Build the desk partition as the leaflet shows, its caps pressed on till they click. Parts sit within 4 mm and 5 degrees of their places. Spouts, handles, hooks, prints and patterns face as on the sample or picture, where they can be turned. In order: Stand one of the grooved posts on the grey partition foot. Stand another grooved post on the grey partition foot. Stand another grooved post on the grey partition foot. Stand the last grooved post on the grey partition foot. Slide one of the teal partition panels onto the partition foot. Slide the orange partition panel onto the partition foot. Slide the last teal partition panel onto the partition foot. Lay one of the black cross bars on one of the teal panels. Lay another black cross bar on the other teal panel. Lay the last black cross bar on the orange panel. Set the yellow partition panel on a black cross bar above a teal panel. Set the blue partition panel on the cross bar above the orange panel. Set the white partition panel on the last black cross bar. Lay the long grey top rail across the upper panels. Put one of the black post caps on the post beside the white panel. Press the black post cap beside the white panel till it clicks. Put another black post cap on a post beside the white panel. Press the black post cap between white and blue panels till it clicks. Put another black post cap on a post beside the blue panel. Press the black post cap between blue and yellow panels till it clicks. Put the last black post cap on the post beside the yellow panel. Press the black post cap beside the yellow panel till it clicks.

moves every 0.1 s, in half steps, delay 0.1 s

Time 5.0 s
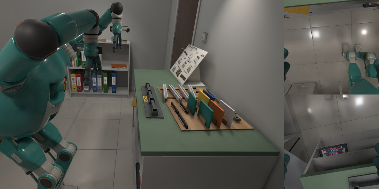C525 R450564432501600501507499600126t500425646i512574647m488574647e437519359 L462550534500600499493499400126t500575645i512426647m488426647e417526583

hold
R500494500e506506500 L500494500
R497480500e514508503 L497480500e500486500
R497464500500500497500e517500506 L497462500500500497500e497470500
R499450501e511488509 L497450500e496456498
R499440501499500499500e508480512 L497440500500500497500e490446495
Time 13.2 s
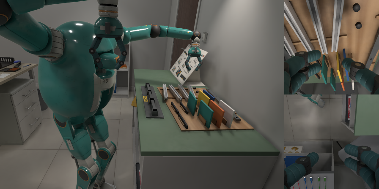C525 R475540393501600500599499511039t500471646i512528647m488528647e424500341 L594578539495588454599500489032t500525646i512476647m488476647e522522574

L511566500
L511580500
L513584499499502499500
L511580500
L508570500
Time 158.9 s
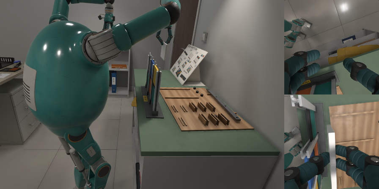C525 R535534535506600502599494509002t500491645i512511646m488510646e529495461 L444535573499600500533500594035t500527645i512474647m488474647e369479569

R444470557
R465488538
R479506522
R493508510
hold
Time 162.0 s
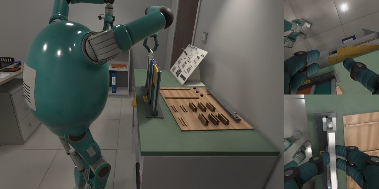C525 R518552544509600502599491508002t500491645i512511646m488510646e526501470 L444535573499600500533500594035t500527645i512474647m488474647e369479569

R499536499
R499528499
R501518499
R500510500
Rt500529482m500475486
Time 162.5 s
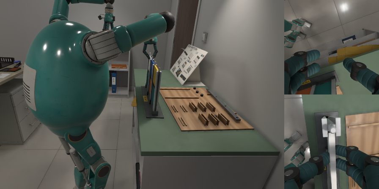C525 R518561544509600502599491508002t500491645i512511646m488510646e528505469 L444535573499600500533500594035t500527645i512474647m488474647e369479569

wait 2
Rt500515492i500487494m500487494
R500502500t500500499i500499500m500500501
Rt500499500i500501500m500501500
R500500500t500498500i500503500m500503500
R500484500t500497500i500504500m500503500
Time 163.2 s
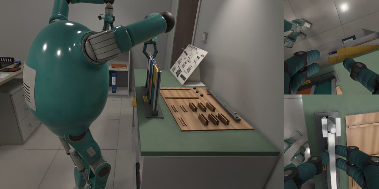C525 R518561544509600502599491508005t500489645i512512646m488512647e528505470 L444536573499600500533501594035t500527645i512474647m488474647e369479569

R504462499t500494500i500505500m500505500
R523448490t500494500
R548450478t500495500
R574482465500502500500t500489500i500509500m500510500
R592514455m500509500e536508450
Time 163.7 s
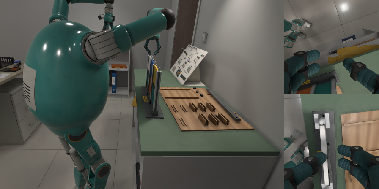C525 R522552542509600502599491508017t500482645i512517646m488517646e529501467 L444535573500600500533500594035t500527645i512474647m488474647e369479569

R595534450i500507500e537516446
R594534448500500503500e536520448
R591536445e532522449
R587544444
R586542442499500499500
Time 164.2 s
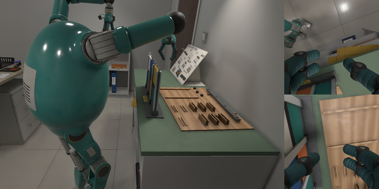C525 R548559529507600502600493507035t500473645i512526647m488526647e538506453 L444535573499600500533501594035t500527645i512474647m488474647e369479569

R584548441
R583548442497502500500
R583550442
R584550444499502501500e512524469
R583550445e509524478
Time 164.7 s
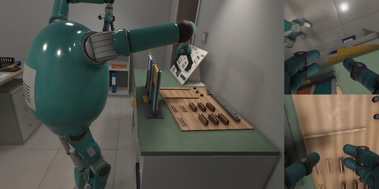C525 R571572513507600500600493506036t500473645i512526647m488526647e544514442 L444535573499600500533500594035t500527645i512474647m488474647e369479569

R583548448500504500500e508528488
R577540456501504501500e504528496
R559534467
R539522477500502500500
R519508491
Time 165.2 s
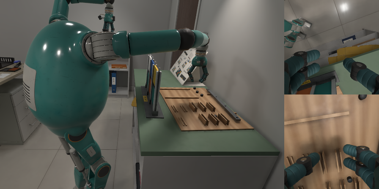C525 R591584501505600500600495504036t500473645i512526647m488526647e546521439 L444536573499600500533501594035t500527645i512474647m488474647e369479569

hold
hold
hold
R501500499
hold
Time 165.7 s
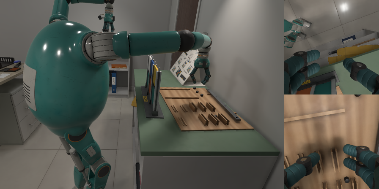C525 R594585499506600500600494503036t500473645i512526647m488526647e546522439 L444535573499600500533500594035t500527645i512474647m488474647e369479569

R500500497 B500500501
R500500494500502500500 B500500503
R502500493 B499499504
R503500492500502500500 B499499504
R503500489 B499499505
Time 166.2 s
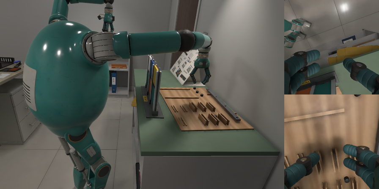C525 R594585499506600500600494503036t500473645i512526647m488526647e546522439 L443535573499600500532501595035t500527645i512474647m488474647e368479569

R503500486500502500500 B499499506
R503500486499504501500 B499499508
R505500482 B499499509
R505500482500504500500 B499498509
R505500479500504500500 B499498510
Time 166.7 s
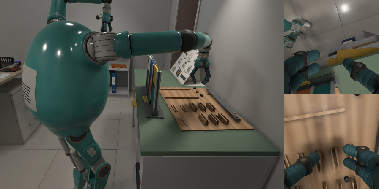C525 R594585499505600499600495503036t500473645i512526647m488526647e547522438 L440535573499600500530500595035t500527645i512474647m488474647e366479567

R507500475500506500500 B498498511
R507500475500506500500 B498498512
R505500473500506500500 B498498513
R507500472500504500500 B498498514
R508500471500506500500 B498498515
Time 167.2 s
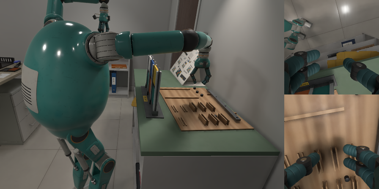C525 R594585499505600500600495502036t500473645i512526647m488526647e549521437 L435535572500600500526500597035t500527645i512474647m488474647e361479563

R507498469500506500500 B498498516
R507500466500506500500 B498497516
R508500465500506500500 B498497517
R510500464500508500500 B497497518
R510500464500508500500 B497497518
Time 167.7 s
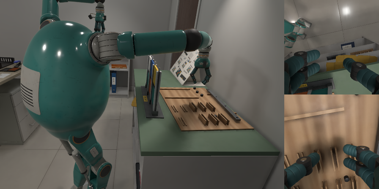C525 R594585499506600500600494503036t500473645i512526647m488526647e552520435 L428535571500600500520500598035t500527645i512474647m488474647e355479557

R508500462500508500500e501490469 B497497519
R509500459500508500500 B497497520
R510500458500508500500 B497497521
R512500457500508500500 B497497521
R512500457500510500500 B497496521
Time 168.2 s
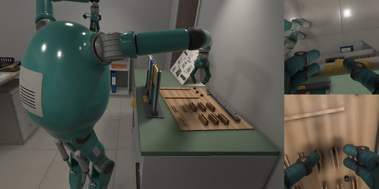C525 R594585499506600500600494502036t500473645i512526647m488526647e554519433 L419535569500600500512500599035t500527645i512474647m488474647e348479550

R510500455500510500500 B497496522
R512500454500508500500 B497496523
R512500454500508500500 B497496523
R509500454499510501500 B497496523
R510500452499510501500 B497497524
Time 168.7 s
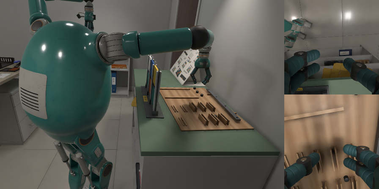C525 R594585498506600500600494502036t500473645i512526647m488526647e557517432 L411535566500600500504500600035t500527645i512474647m488474647e341479541

R512500451500510500500 B496496525
R512500451500510500500 B496496524
R512500448500510500500 B497496524
R512500448500510500500 B497496525
R512500451500510500500 B496496526
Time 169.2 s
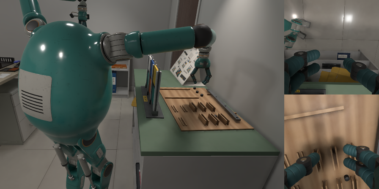C525 R594585498506600500600494502036t500473645i512526647m488526647e560516431 L401535561500600500495500600035t500527645i512474647m488474647e334479530

R510500449500510500500 B496496526
R512498448500510500500 B497496525
R512500448500510500500 B497496525
R513502450500510500500 B496496525
R512500448500510500500 B496496525
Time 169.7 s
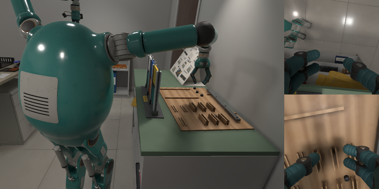C525 R594585498506600500600494502036t500473645i512526647m488526647e562513430 L392535556500600499485500599035t500527645i512474647m488474647e328479519

R510498447500512500500 B496496526
R512498448500510500500 B497496525
R512500451499510501500 B497496525
R512502451499510501500 B496496525
R512502451500510500500 B496496525
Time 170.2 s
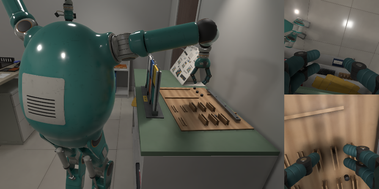C525 R594585498505600500600495502036t500473645i512526647m488526647e563511430 L383535550500600499476500597035t500527645i512474647m488474647e323479507

R512498448500510500500 B497496524
R512498451500510500500 B497496524
R510500455500510500500 B496496524
R512500454500510500500 B496496524
R512500451500510500500 B497496523
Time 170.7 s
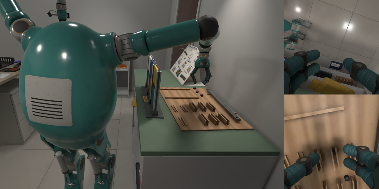C525 R594585498505600500600495502036t500473645i512526647m488526647e564508430 L375536544500600499467501594035t500527645i512474647m488474647e319479495

R509500454500508500500 B497496522
R510500458500508500500e493496466 B497496522
R510500458500508500500 B497497521
R510500458500508500500 B497497521
R509500456500508500500 B497497520
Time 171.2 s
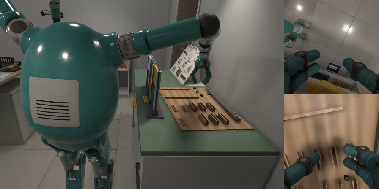C525 R594585498506600500600494502036t500473645i512526647m488526647e565505430 L368535537500600499459500591035t500527645i512474647m488474647e317479483

R509500459500508500500 B497497520
R510500464500508500500 B497497519
R508500465499508501500 B498497518
R508500465499508501500 B498497517
R507500466500506500500 B498497517
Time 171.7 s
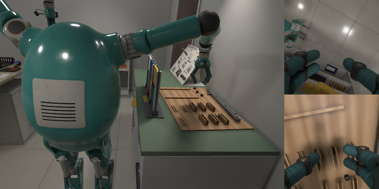C525 R594585498505600500600495501036t500473645i512526647m488526647e565503431 L363535530500600499453500588035t500527645i512474647m488474647e315479474

R508500468500506500500 B497497516
R508500468500506500500 B498497516
R507500469500506500500 B498498515
R505500473500506500500 B498498514
R505500476500506500500e495502480 B498498513
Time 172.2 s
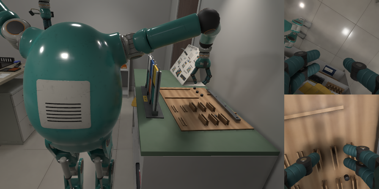C525 R594585498505600500600495502036t500473645i512526647m488526647e565501432 L359535525500600499448500585035t500527645i512474647m488474647e315479465

R505498476500506500500 B498498512
R506500478 B498498511
R506500480500504500500 B499498510
R505500482 B499499509
R502500485500504500500 B499499508
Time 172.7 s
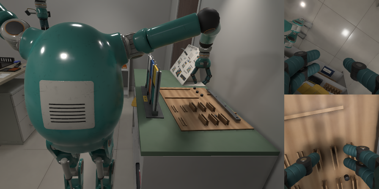C525 R594585498505600500600495501036t500473645i512526647m488526647e565501432 L356535521500600499444500583035t500527645i512474647m488474647e315479459

R502500485 B499499507
R503500486500502500500 B499499506
R503500492500502500500 B499499505
R502500493 B499499504
R502500493 B500499503
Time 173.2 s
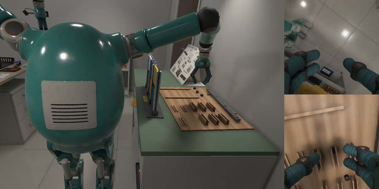C525 R594585498505600500600495502036t500473645i512526647m488526647e564500433 L355535519500600499442500581035t500527645i512474647m488474647e315479456

B500500502
R501500499500502500500
hold
hold
hold
R515508502
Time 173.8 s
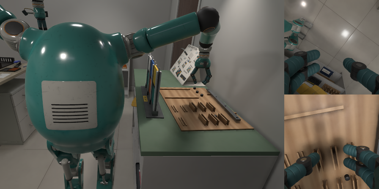C525 R594585497505600500600495501036t500473645i512526647m488526647e564500433 L354535518500600499442500581035t500527645i512474647m488474647e315479455

R532518503
R554528505
R572538507
R583544507503498500500
R589548508
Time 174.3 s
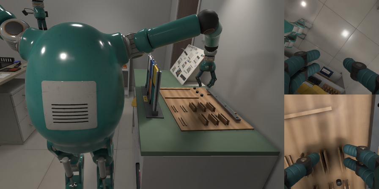C525 R605591498505600500600495501036t500473645i512526647m488526647e567503439 L354535518500600499442500581035t500527645i512474647m488474647e315479455

R590548506
R590548506
R583540507
R573534508
R552530506503498497500e499552569
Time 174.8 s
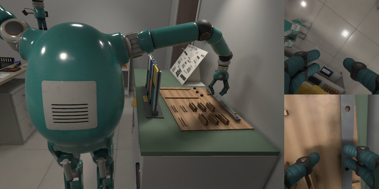C525 R628603501504600501600496502036t500473645i512526647m488526647e570512463 L354535518500600499442500581035t500527645i512474647m488474647e315480455

R528532507e502544531
R511526500e504528507
R503514500e503510500
Re500500497
hold
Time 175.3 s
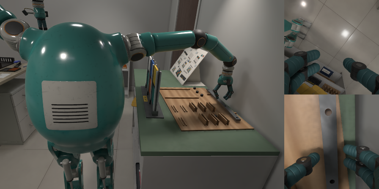C525 R636610501505600502600495503036t500473645i512526647m488526647e570522472 L354535518500600499442500581035t500527645i512474647m488474647e315479455

hold
R499506499
R497520497499500499500
R499528499
R497528500i500499500m500499500
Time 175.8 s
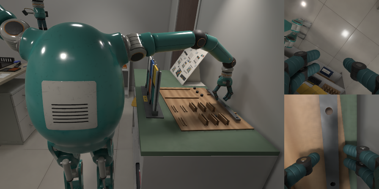C525 R635613501506600501600494503036t500473645i512526647m488526647e570522472 L354535518500600499442500581035t500527645i512474647m488474647e315479455

R500520500t500504500i500495500m500495500
R500510500
R500504500t500504500i500495500m500495500
Rt500504500i500495500m500495500
Rt500504500i500495500m500495500
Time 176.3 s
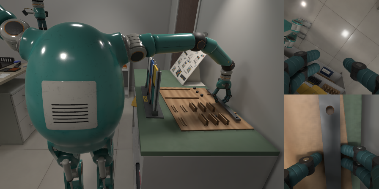C525 R635617501506600501600494503027t500477645i512521647m488521647e570525473 L354535518500600499442500581035t500527645i512474647m488474647e315479455

Rt500504500i500495500m500495500
Rt500501500i500499500m500499500
Rt500513495i500490496m500490496
Rt500525488i500481491m500481491
R499490499t500532483i500475488m500475488
R496472498i500476489m500476489
R489448500
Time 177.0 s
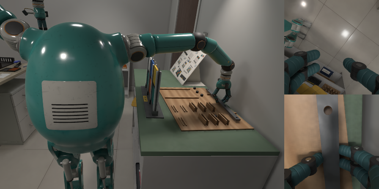C525 R635616501506600501600494503019t500481644i512517646m488517646e570525472 L354535518500600499442500581035t500527645i512474647m488474647e315479455

R477426499i500476489
R456422500
R431434502
R415444505e481426436
R409448505
